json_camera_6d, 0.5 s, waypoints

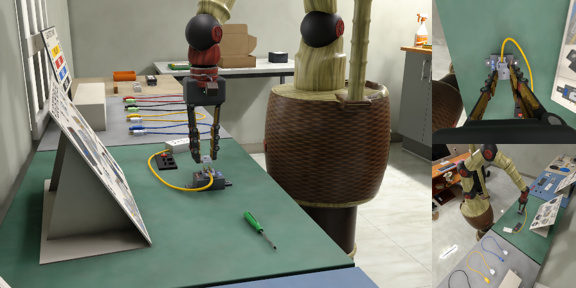R -27 19 1111, 0 96 29, -96 8 -26, 29. Base. Camera 419, -1 -96 -29
{"arm": {"position": [-0.027, 0.019, 1.111], "rotation": [0.272, 0.280, -0.921, -0.962, 0.080, -0.260], "gripper": 0.029}, "base": [0.000, 0.000, 0.000]}

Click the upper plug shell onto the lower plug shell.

{"arm": {"position": [-0.018, 0.026, 1.106], "rotation": [0.186, 0.276, -0.943, -0.983, 0.059, -0.177], "gripper": 0.020}, "base": [0.000, 0.000, 0.000]}
